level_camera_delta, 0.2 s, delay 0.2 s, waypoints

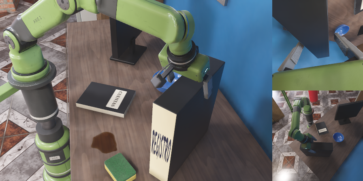R 141 441 549, 27 90 35, -79 0 62, 102. Camera 740, 0 64 77, 100 0 0

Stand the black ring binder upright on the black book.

R510532512501501499494
